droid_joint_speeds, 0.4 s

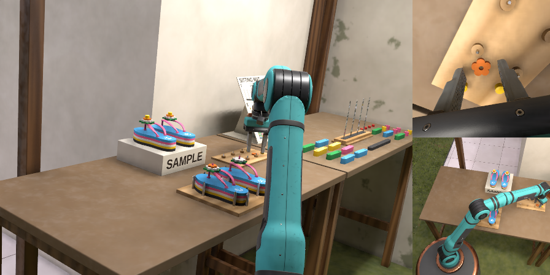R joints 34 28 75 0 76 -8, 780 -487 31, 1 0 -100, 44 90 0, 45. Camera -636 732 526, 80 -55 -25, -54 -83 11

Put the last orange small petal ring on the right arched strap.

[0.00, 0.00, 0.02, 0.00, -0.02, 0.00, 0.59]
